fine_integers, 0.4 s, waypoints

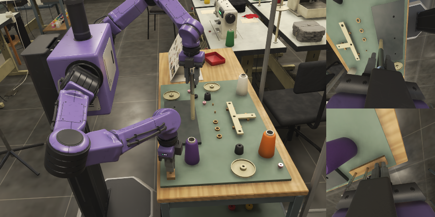R 333 -309 859, 0 0 -100, -28 -96 0, 7. L 452 2 1029, 0 0 -100, -93 37 0, 28. Base. Camera 343 -995 1589, -2 82 -57, 100 -3 -8
33347,-30875,85889,-31066,4504,-17,701,45201,223,102915,-17604,26014,-52,2811,0,0,0

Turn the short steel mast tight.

33344,-30888,85875,-31058,4509,-38,9,45212,213,102911,-22399,22002,-61,419,-8,0,0
